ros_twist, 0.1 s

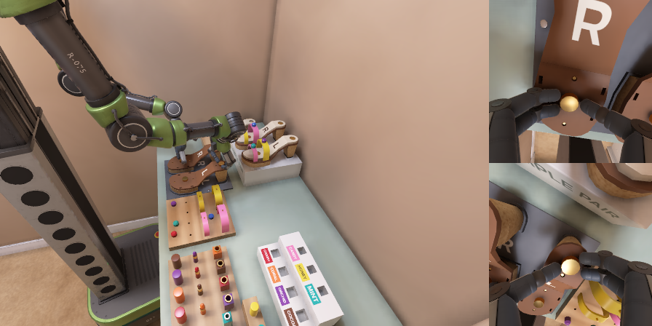R 481 -103 894, 2 -1 -100, 39 -92 2, 23, tips 0 -20 128, 12 20 130, -12 20 131. L 351 55 839, -1 0 -100, -9 -100 0, 25, tips 0 21 129, 12 -21 130, -12 -21 131. Base. Camera 188 -795 1539, 39 66 -64, 88 -47 5

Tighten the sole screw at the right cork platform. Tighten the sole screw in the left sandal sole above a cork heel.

right_twist: {linear: {x: -0.003, y: 0.000, z: -0.011}, angular: {x: 0.00, y: -0.02, z: 1.63}}
right_gripper: {position: 0.019}
right_thumb: {thumb_x: 0.000, thumb_y: -0.045, thumb_z: 0.002}
right_index: {index_x: 0.000, index_y: 0.000, index_z: 0.000}
right_middle: {middle_x: 0.000, middle_y: 0.000, middle_z: 0.000}
left_twist: {linear: {x: -0.006, y: 0.005, z: -0.007}, angular: {x: -0.03, y: 0.03, z: 1.62}}
left_gripper: {position: 0.016}
left_thumb: {thumb_x: 0.000, thumb_y: -0.016, thumb_z: -0.005}
left_index: {index_x: 0.000, index_y: 0.015, index_z: -0.007}
left_middle: {middle_x: 0.000, middle_y: 0.013, middle_z: -0.003}
cmd_vel: {linear: {x: 0.000, y: 0.000}, angular: {z: 0.00}}
